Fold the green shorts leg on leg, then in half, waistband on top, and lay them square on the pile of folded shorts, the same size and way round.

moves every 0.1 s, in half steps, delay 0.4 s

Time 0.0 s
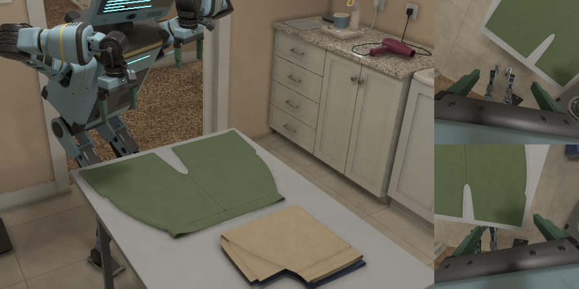C529 R427669607501600500442500419110e351618620 L476657691500600500441500419110e503621762

hold
B500501499
B500502497
B501504494
B501507491
B501509488
B501511486
B502513483
B502515480
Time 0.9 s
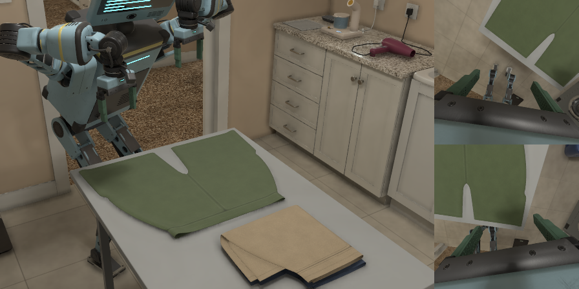C529 R426669607501600500441500419110e350618622 L476657691500600500440500420110e504621761

B503518477
B503520475
B503521472
B503522470
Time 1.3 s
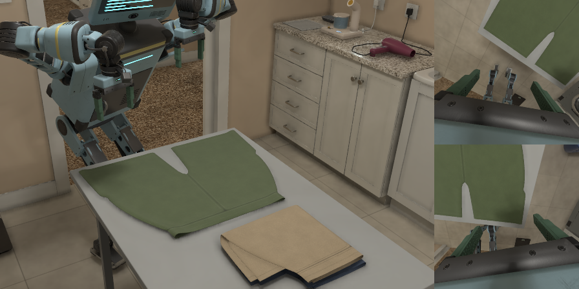C529 R423669609501600500437500422110e347618628 L476657691500600500436500423110e508621759

B504524467
B504527465
B504528463
B505530461
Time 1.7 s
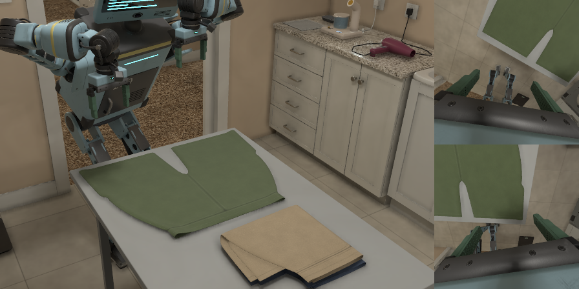C529 R418669613501600500431500428110e344618638 L478657690500600500430500429110e515621755

B505531459
B505532457
B506534455
B506535454
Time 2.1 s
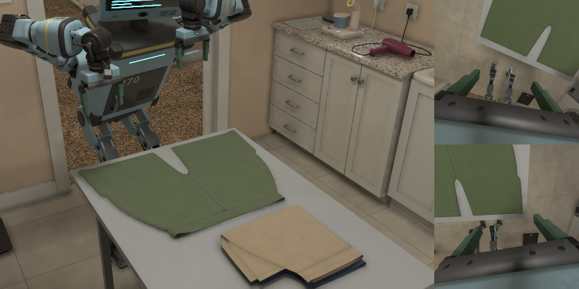C529 R411669619501600500423500436110e340618653 L479657689500600500423500437110e524621749

B506536453
B506537451
B506537451
B506538450
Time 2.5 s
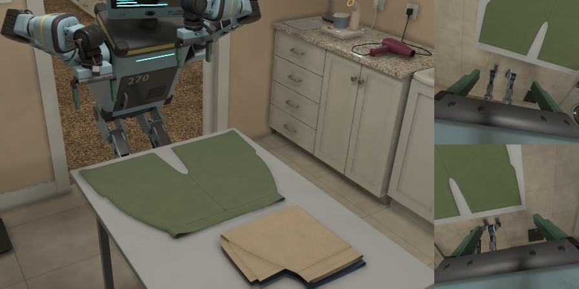C529 R404669627501600499416500447110e338618670 L481657687500600500415500448110e533621740

B507538449
B507539448
B507540447
B507540448
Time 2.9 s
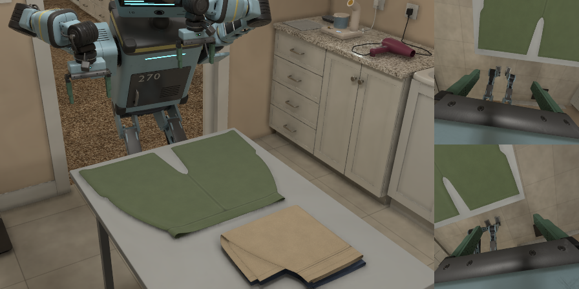C529 R398669637500600499408500460110e339618689 L482657684500600500408500461110e542621729

B507540448
B506539447
B506539447
B507539448
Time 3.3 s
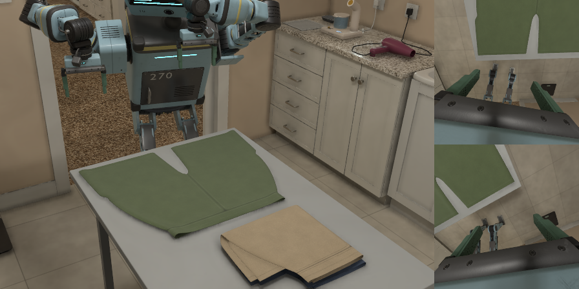C529 R392669648500600499403500475110e343618709 L484657682500600500403500476110e550621716

B507539449
B506538450
B506537451
B506536452
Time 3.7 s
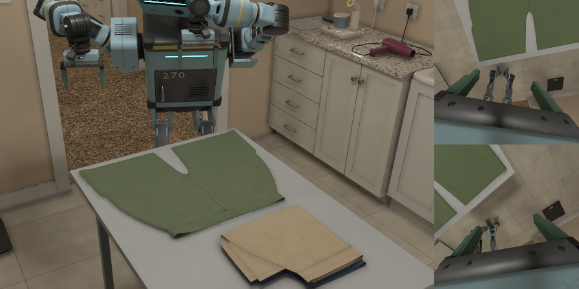C529 R388669660500600499400500491110e350618729 L484657679500600500400500492110e555621702

B506536452
B506535454
B506533456
B505533457
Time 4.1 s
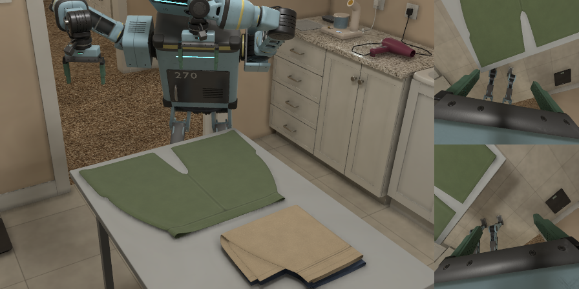C529 R387669672500600499400500506110e359618746 L484657676500600500400500508110e558621688

B505531459
B505530461
B504528463
B504526465
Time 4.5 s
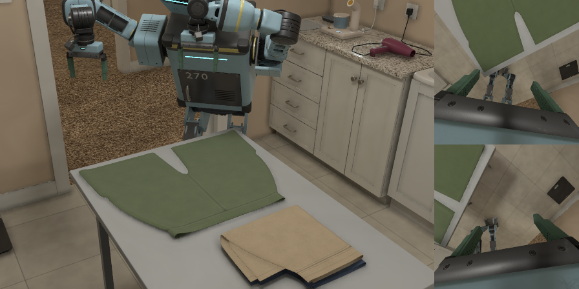C529 R387669683500600499402500520110e370618760 L484657673500600500402500522110e559621675

B504525467
B503523469
B503521472
B503519475
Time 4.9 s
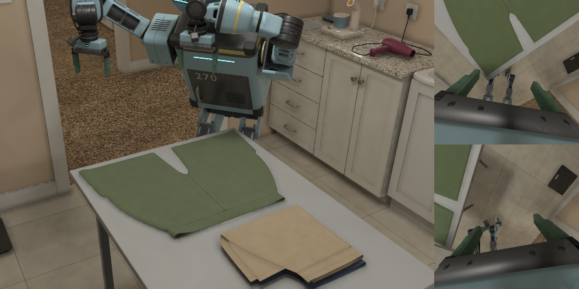C529 R389669693500600499405500532110e381618771 L484657671500600500406500533110e559621665

B503517478
B502516480
B502513482
B501511485
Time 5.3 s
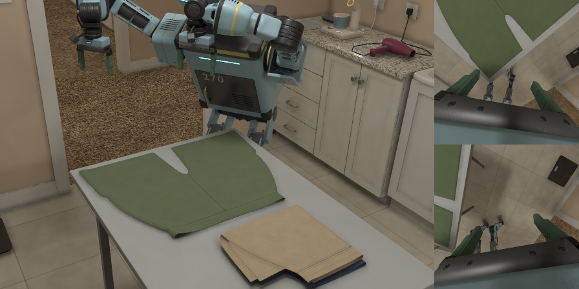C529 R391669700500600499409500541110e389618778 L483657670500600500409500542110e557621657

B501509488
B501507491
B501505494
hold
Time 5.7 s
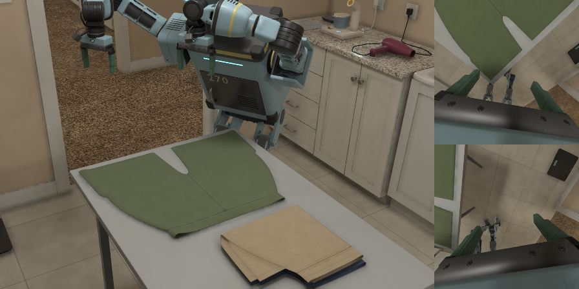C529 R392668704500600499411500546110e395618782 L483657668500600500412500547110e556621651

hold
hold
L513504485498494500500
L530506469498490500494
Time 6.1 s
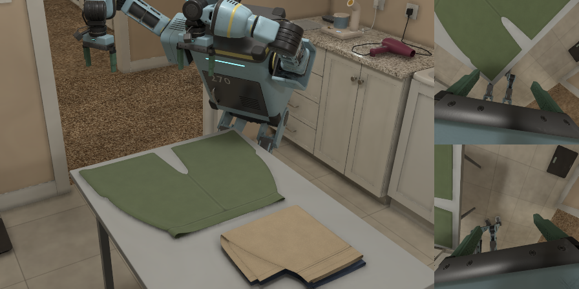C529 R393669706500600499412500548110e397618783 L483657668500600500413500549110e556621650

L540508459498486498500
L543512454498484498490
L545514451496484499500
L548516449496482499496e553508489
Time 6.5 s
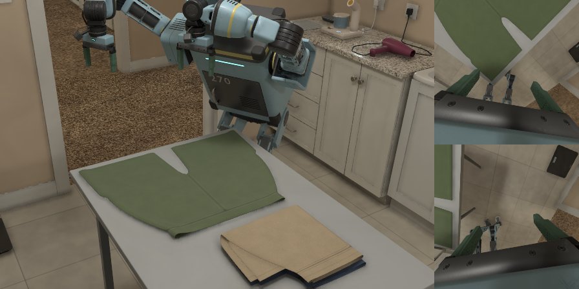C529 R393669706500600499412500548110e397618783 L485657666500600499412500547110e559621648

L553520443496480499500e557510490
L555524441496480499495e557516490
L556528437496478499500e557520490
L557530434494476499494
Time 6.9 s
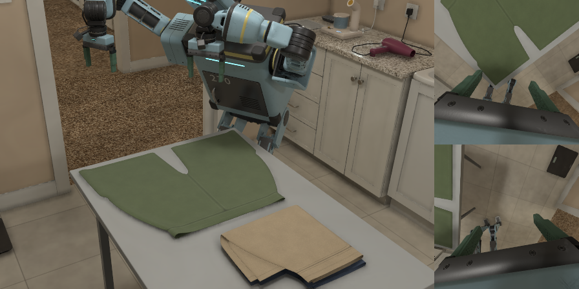C529 R393669706500600499412500548110e397618783 L494660655501600497407502536096e570624645

L557536434494476499500
L557540434494474499495
L557540434493474497500
L557542434493474497494e547522500
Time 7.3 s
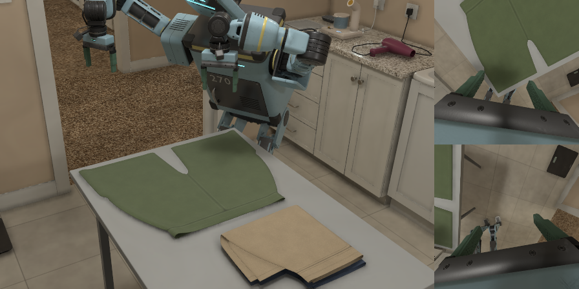C529 R393669706500600499412500548110e397618783 L507666642502600494402503520085e583628643

L555546435496474499500
L554548435494474499495
L552550438493474497500
L549548440494476499495
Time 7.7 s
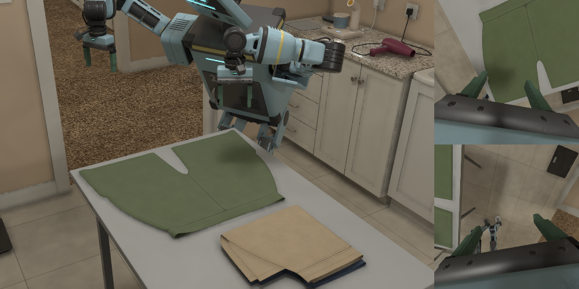C529 R393669706500600499412500548110e397618783 L519674627504599489400504500074e594634642

L545548443494476499500
L543548446496478501497
L538550451496480501500e519518502
L535554454497480503496
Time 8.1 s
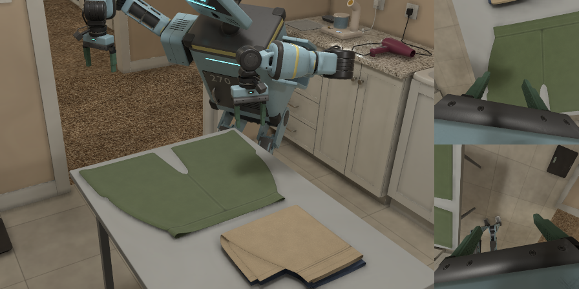C529 R393669706500600499412500548110e397618783 L531685613508599487402505480064e602641641

L530552457498482502500
L530552459498484502500
L525550466498486502500
L522548469498486502496
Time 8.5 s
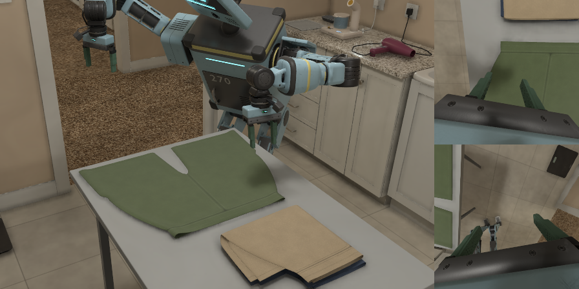C529 R393669706500600499412500548110e397618783 L540696602509598485407503464057e606646642

L516542472498488502500
L516536478498490500500
L510520488
L503506495
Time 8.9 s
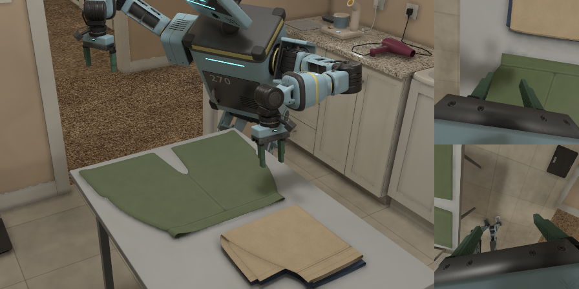C529 R393669706500600499412500548110e397618783 L546708593509599486412501453053e607651641

hold
hold
hold
R498500502500502500500
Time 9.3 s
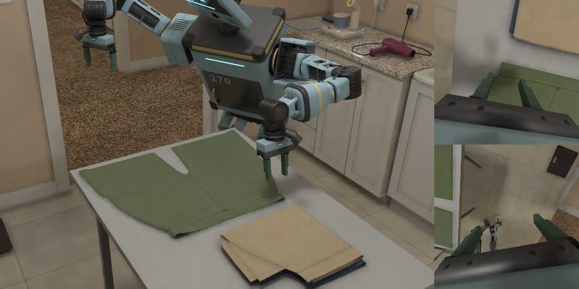C529 R393669706500600499412500548110e397618783 L549714589510598485415501448053e607653641

R494502510500504498500
R491504514500506498500
R488506519500508498500
R485506526500510498500
R482508530499512496500
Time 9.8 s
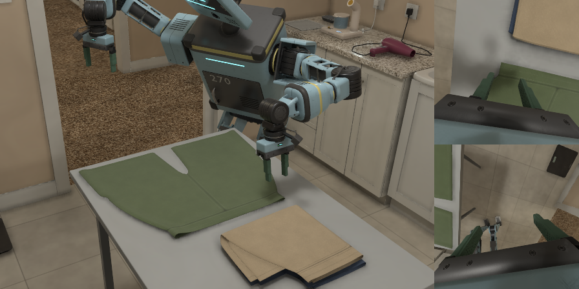C529 R393669707500600499413501549110e397618784 L549714589510598485415500448053e607653641

R481514537499514494500
R480516541500516492500
R481520543500518492500e494526538
R483526545500520492500
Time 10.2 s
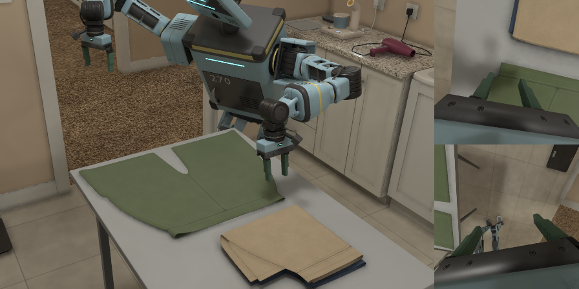C529 R389670712502600499417503556110e395622789 L549714589509598485415500448053e607653641

R487530546500520490500
R491536545501518485500
R497542542501518484500
R502548538501518484500e492562539
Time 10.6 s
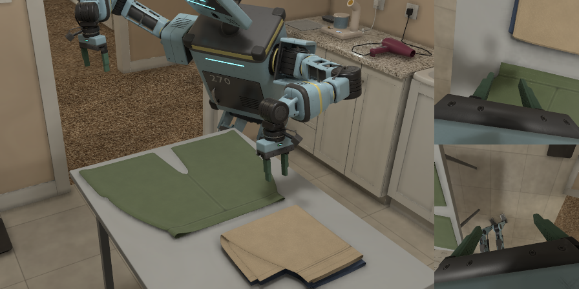C529 R385675721508600498426508567110e394628799 L549714589509598485415500448053e607653641

R510552535501516484500e493568534
R517554529500516482500e494576530
R525558521502514479500e494582520
R533560509501510477500e496582511
